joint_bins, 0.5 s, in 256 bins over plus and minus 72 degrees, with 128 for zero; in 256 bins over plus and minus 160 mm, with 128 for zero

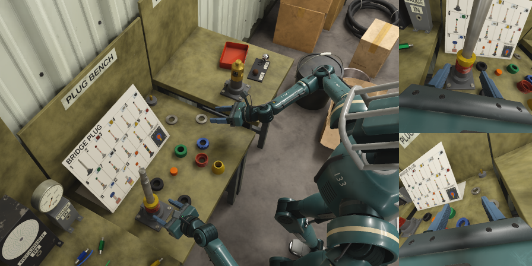R joints 37 66 -59 118 -8 -48 -83, 554 -293 140, 95 1 -30, -7 -97 -24, 72. L joints 51 44 -60 94 -145 32 32, 642 161 130, 82 -40 -42, -44 -90 0, 69. Torso joints 318. Base. Camera 389 618 1299, 15 -56 -81, -97 -24 -1

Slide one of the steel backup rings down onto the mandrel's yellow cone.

138 106 121 99 141 104 109 168 128 128 128 128 128 128 128 161 128 128 128 128
